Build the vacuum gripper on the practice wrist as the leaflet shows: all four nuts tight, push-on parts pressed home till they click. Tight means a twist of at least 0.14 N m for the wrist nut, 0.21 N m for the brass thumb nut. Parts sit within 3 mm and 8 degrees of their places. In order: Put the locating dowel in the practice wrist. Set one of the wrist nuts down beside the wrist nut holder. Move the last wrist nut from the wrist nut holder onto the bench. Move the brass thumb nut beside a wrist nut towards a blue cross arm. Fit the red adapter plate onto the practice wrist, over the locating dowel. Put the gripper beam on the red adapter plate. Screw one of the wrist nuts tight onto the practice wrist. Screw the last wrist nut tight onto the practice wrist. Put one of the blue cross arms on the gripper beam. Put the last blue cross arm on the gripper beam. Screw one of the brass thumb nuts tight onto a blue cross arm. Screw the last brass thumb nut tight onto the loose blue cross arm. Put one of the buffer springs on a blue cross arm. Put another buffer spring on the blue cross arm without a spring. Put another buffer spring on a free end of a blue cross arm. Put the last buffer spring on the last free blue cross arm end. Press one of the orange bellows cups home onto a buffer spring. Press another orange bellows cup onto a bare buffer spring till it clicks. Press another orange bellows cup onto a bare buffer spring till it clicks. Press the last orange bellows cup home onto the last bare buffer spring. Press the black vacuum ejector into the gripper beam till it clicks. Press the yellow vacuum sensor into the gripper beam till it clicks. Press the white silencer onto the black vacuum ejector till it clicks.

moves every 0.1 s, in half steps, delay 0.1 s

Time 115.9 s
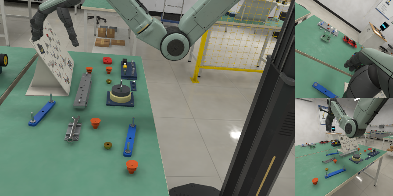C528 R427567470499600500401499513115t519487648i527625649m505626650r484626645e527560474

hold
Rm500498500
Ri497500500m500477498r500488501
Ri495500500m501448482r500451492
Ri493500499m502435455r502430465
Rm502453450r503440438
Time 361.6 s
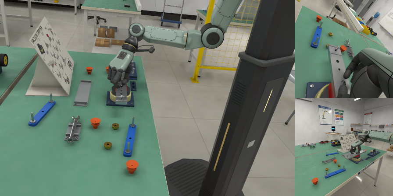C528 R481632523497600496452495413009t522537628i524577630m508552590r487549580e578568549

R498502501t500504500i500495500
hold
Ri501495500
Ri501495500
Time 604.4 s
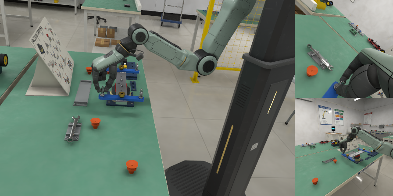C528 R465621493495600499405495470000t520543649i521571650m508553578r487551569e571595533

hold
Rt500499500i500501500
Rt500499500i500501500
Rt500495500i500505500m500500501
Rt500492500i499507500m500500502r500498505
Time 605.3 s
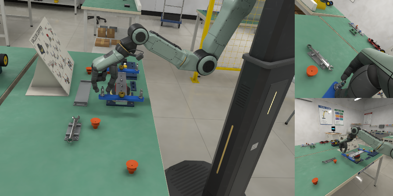C528 R465621493495600499405495470013t520533649i521579650m508551583r487549576e571595533

Rm500500503
Rm500500503r500500501
R500492500
R500480500m500501501
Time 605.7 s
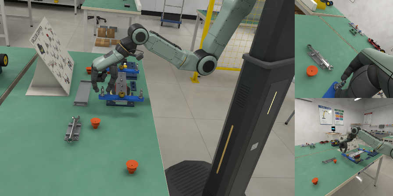C528 R465621493495600499405495470013t519533649i521579650m508552589r487549579e571595533

R500472500m500501501
R502474499
R500482500
hold
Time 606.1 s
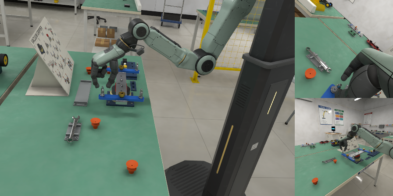C528 R465615493495600499405495470014t519533649i521579650m508552590r487549579e569595533

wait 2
Rt500499500i500503500m500500501
Rt500490501i500514502m499501511
Rt500473502i502529502m498514538
Rt500461500i506537500m498548555
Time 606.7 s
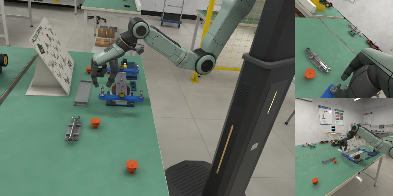C528 R465615493495600499405495470018t519531649i521583651m508552593r487549579e569595533

Rt500465497i509531497m499563546
Rt500478496i508518496m502555521
Rm503531503
Rm502514499
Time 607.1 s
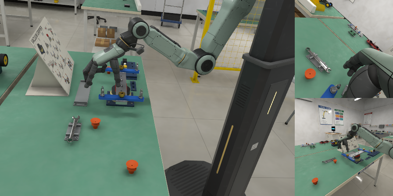C528 R465615493495600499405495470112t519488648i530622650m507617651r487549579e569595533

hold
R495494510500502500500t500503501i501500499m500495500
R483486529500508500500t500507501i501496499m500489500
R468488552500514500500t500510501i500494499m500488500
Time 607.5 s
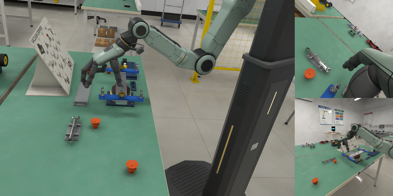C528 R464615494495600499405495470115t519487648i530619651m508624650r487549579e569594533

R455498573500516500500t500511500i500494498m500489500
R449508586500520500500t500510500i500493499m500490500
R448512592500522500500t500510500i500492500m500489500
R451514593500520500500t500511500i500490500m500489500
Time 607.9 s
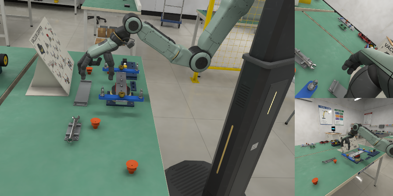C528 R455614509495600499402495482090t519501649i531611650m508609650r487549579e564593536

R454516595501520502500t500511500i500490500m500489500
R455516597501522502500t500511500i500489500m500495500
R461516598501522502500t500509500i500495500m500495500
R466514599501520502500t500503500i500495500m500496500
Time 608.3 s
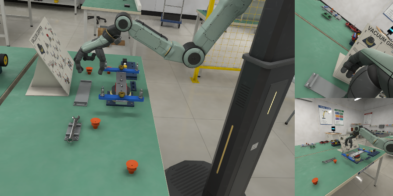C528 R444618530495600499400495498065t519514649i531598650m508596650r487549579e558590541

R472516601503520501500t500502500i500497500
R476514603503522501500i500498500m500499500
R478514604501522502500t500506500i500497500m500498500r500500497
R484516605501520502500t500502500i500499500m501500500r500500501
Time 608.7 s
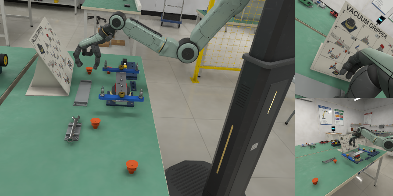C528 R436621556495600500401495516056t519518649i531593650m508593650r487549579e552587549

R488514605501520502500t500502500i500498500m500499500r500500501
R493516605500522500500t500498500i500501500m500501500
R496518605502522499500
R497524600503520501500t500499500i500501500
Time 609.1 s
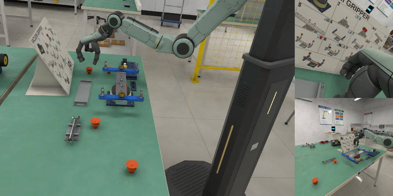C528 R434625576496600500405496530052t519521649i531592650m508592650r487549580e549585555

R498530590501518502500
R500536570501516502500
R501538541503512501500
R500530516503508501500
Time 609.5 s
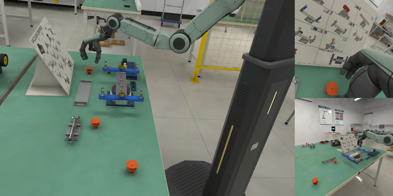C528 R433631596496600501410496543054t519520649i531593650m508593650r487549580e546582561

hold
hold
R502500499
hold
